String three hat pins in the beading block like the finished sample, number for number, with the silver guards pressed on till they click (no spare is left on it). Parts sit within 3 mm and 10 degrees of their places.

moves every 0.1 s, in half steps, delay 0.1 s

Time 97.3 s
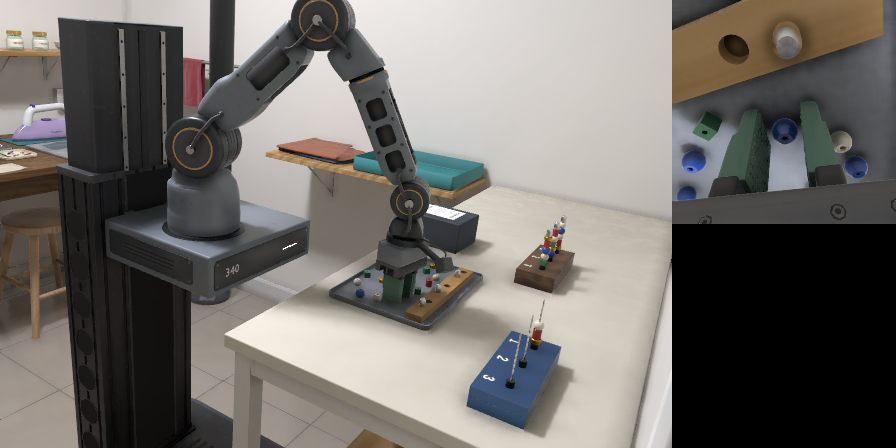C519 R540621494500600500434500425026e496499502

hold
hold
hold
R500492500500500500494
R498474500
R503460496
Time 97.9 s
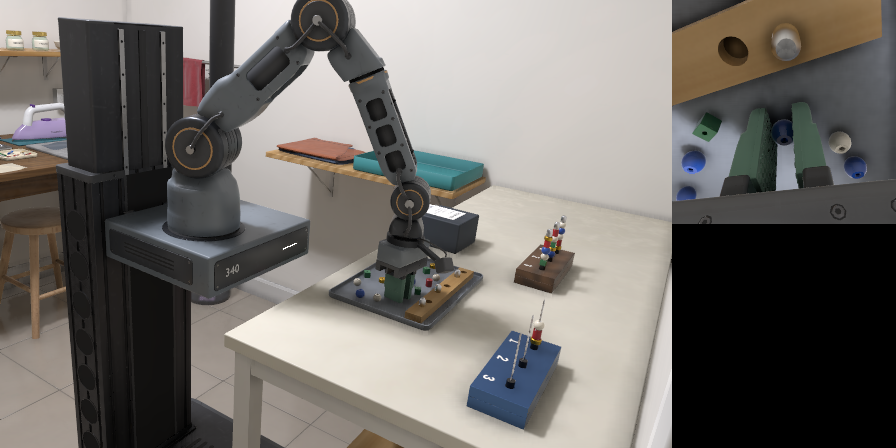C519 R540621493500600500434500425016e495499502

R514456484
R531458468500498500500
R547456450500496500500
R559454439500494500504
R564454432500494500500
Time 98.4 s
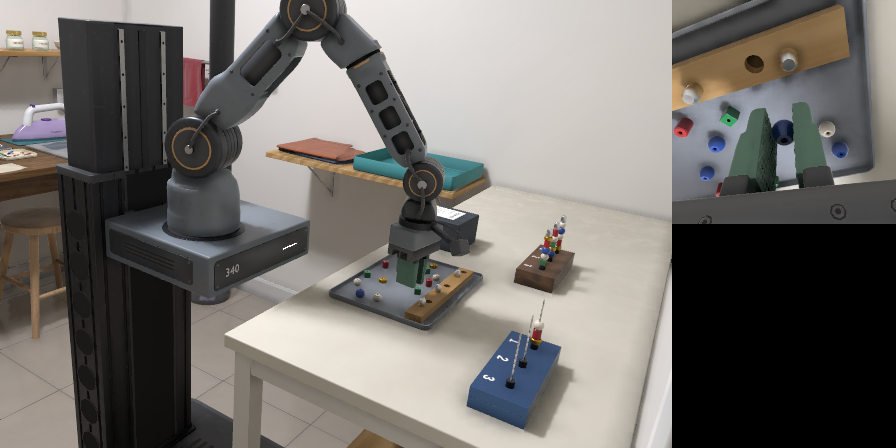C519 R545610487500600500435500424016e491496501

R566456430500494500500
R566460428500494500500
R568462428498494500500
R568462428498494498500
R568464428500494498500
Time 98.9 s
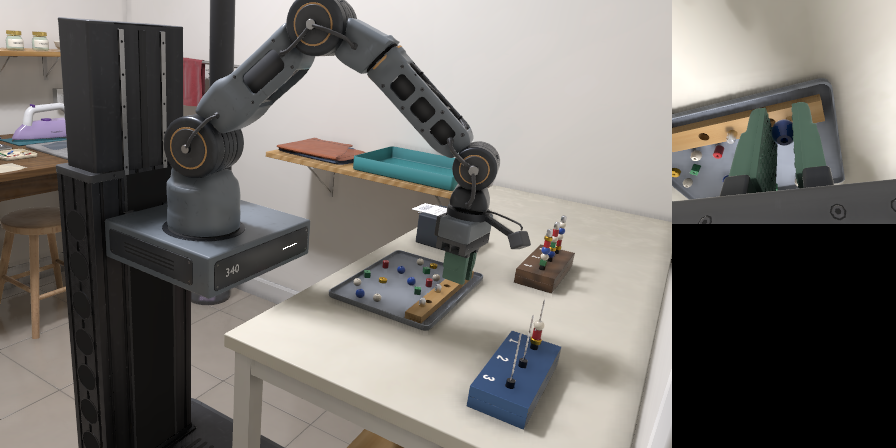C519 R562599469499600500440500420016e496502493

R568466426500496500500
R568468426500494500500
R568472428498494498500
R561480436498496498500
R549492448498496498500
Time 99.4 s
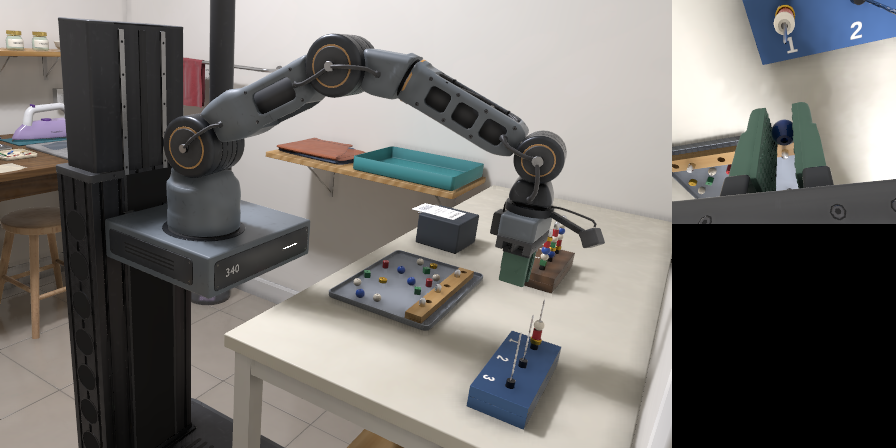C519 R580590450499600501444500417016e506518484

R533502466
R516502484
R504500497500500500500
hold
hold
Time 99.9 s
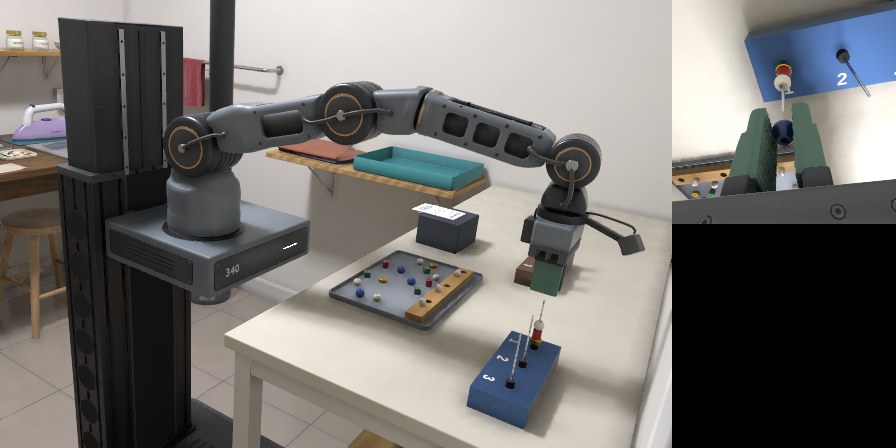C519 R587590442500600500445500416016e511533480

R500502500
R500506500
R500510500
R500512500
R500512500
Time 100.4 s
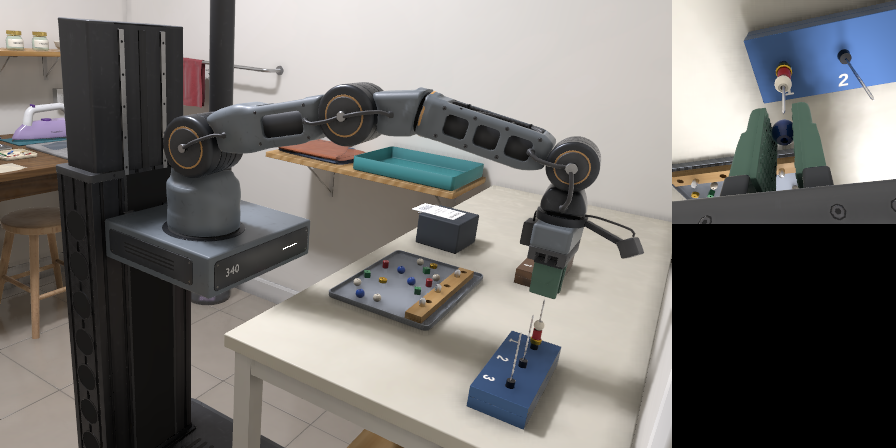C519 R587591442500600500445500416016e511534480

R500512500
R500512500
R500512500
R500500500
hold
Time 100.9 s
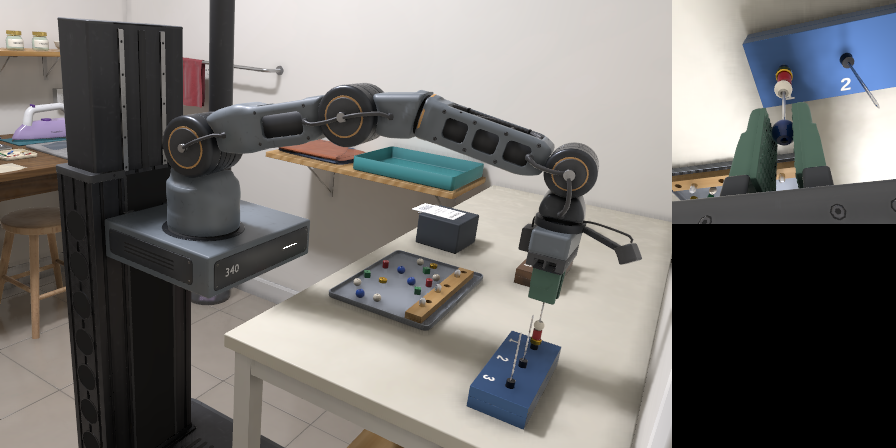C519 R587593442500600500445500416016e511534480

hold
hold
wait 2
R500486500
R500476500
R500478500
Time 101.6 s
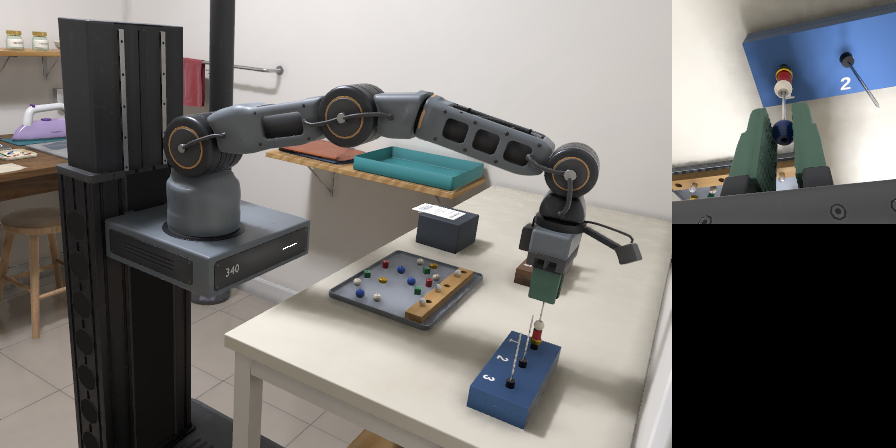C519 R587592442500600500445500416016e511534480

hold
hold
hold
hold
R500506500
R500510500
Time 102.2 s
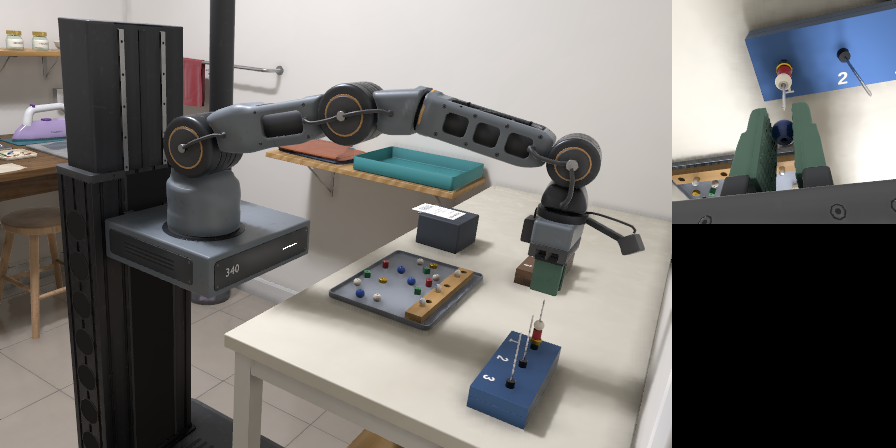C519 R587590442500600500445500416016e511533480

R500512500
R502512500
R500512500
R500512500
R500510500
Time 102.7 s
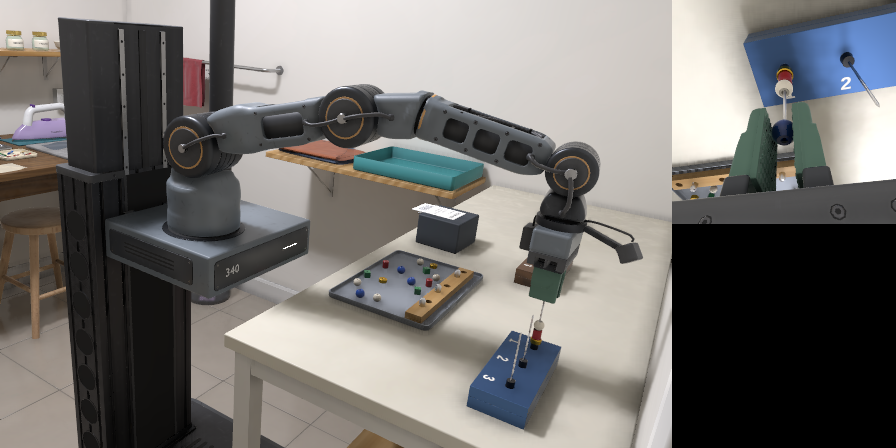C519 R587593443500600500445500416016e512534480

R500512500
R500500500
hold
hold
hold
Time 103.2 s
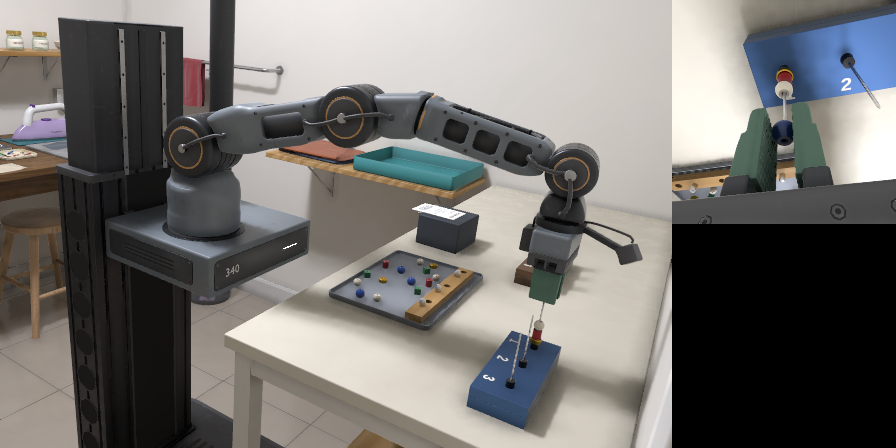C519 R587593443500600500445500416016e511534480

hold
hold
R500486500
R500474500
R500478500
hold
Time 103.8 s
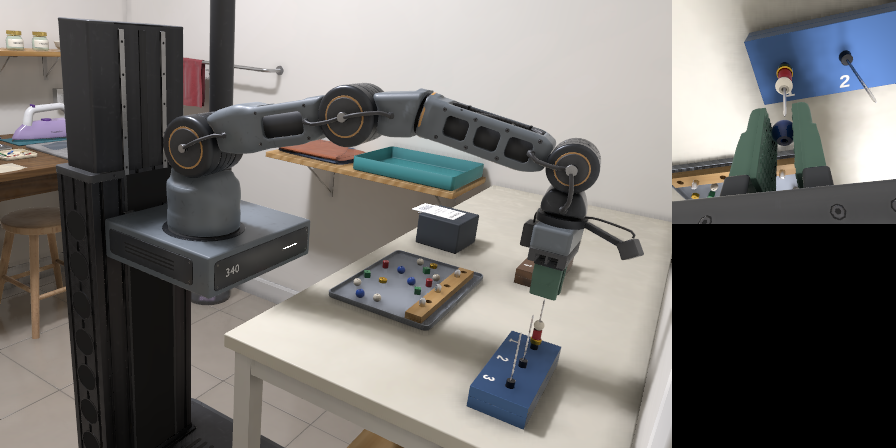C519 R587591443500600500445500416016e511534480

hold
hold
R502502498
R503506496
R503510496
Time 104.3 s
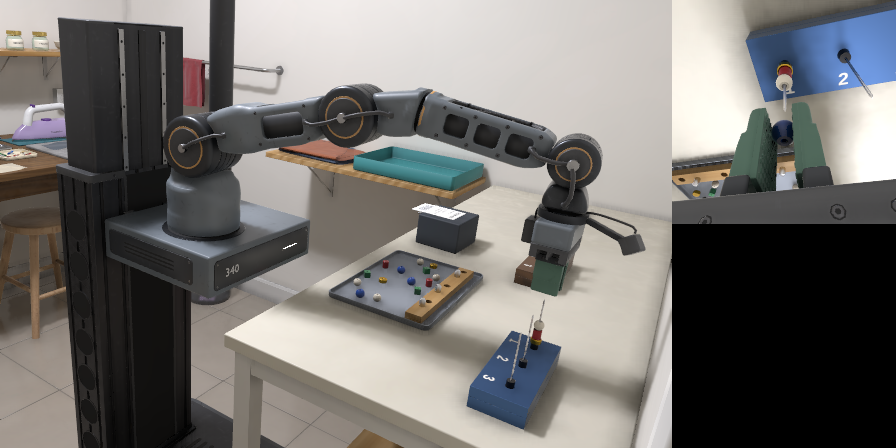C519 R587590442500600500445500416016e511534480

R500510498
R500512500
R500512500
R500512500
R500512500
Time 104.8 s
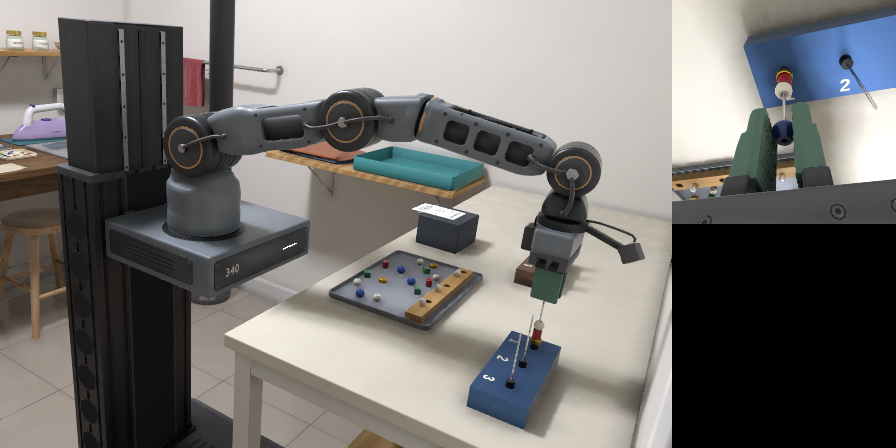C519 R587593442500600500445500416016e512536480

R500510500
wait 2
R500500500
hold
R500506500
R500518500
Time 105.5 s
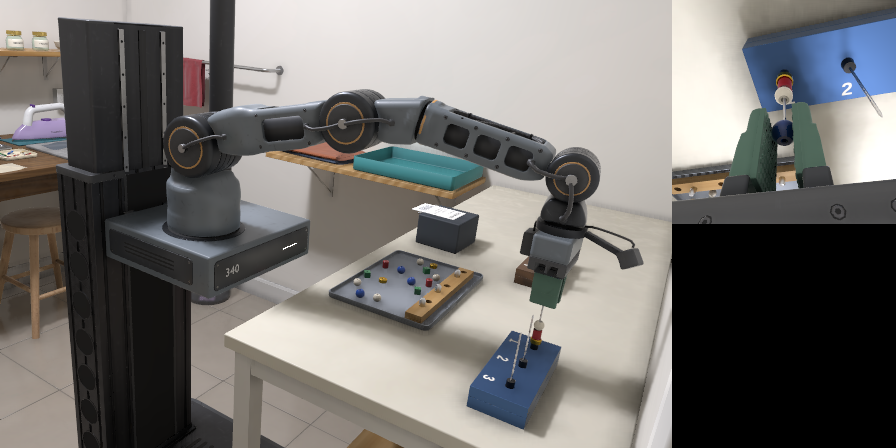C519 R588595442500600500445500416016e512536479

R500530500
R500536500
R500530500500500500510
R500518500
hold
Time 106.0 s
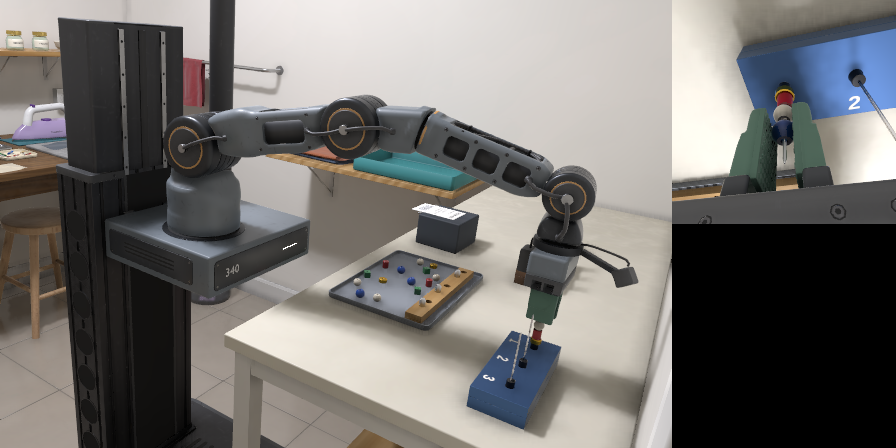C519 R587602442500600500445500416016e513538479

hold
hold
hold
R500492500
R500470500
R498452500
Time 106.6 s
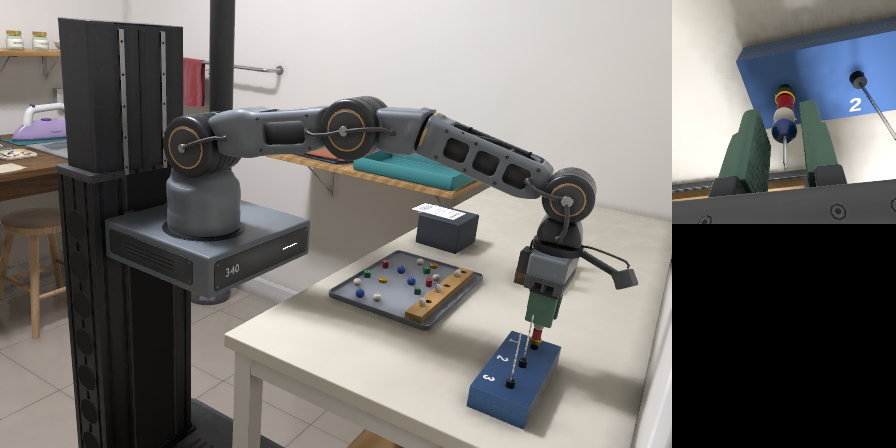C519 R588602442500600500445500416026e513539479

R496446503
R487456510
R468474526500498500500
R450492540
R432506553500498500500
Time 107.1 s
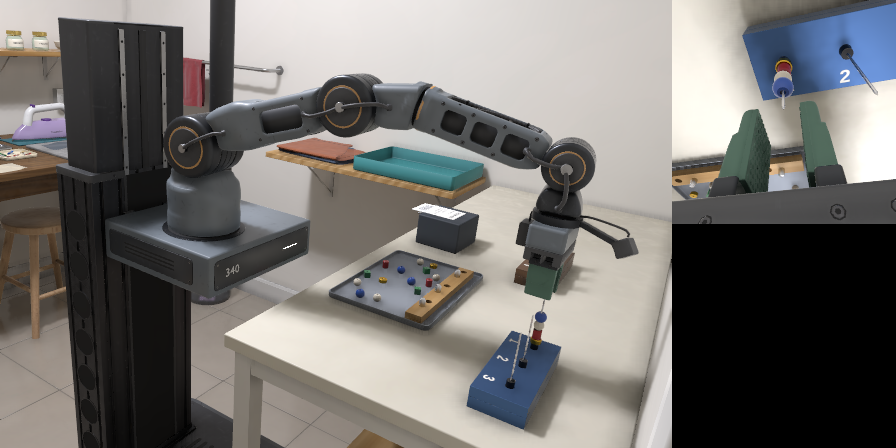C519 R585591444500600500446500416026e509527481

R423518562500498500500
R418526568
R418530566502498502500
R419534564502496502500
R419536564
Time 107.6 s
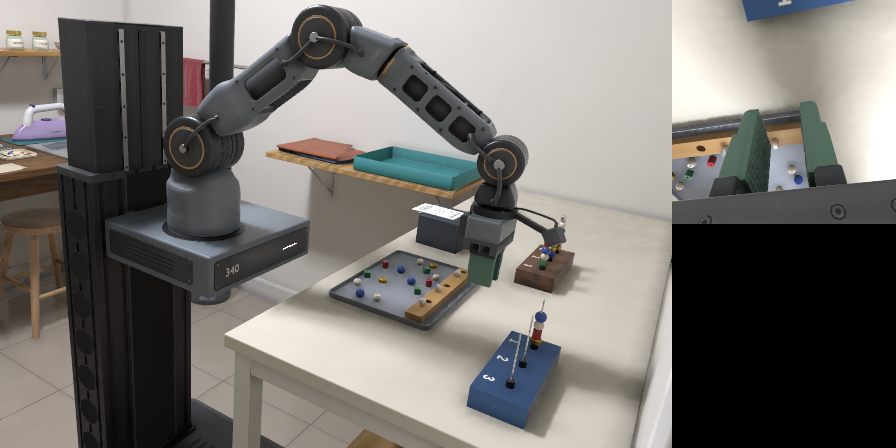C519 R566595460501600500447500415026e497504490

R420536566500498502500
R421538564500498502500
R423540562500496500500
R423542560
R425544561502498500500
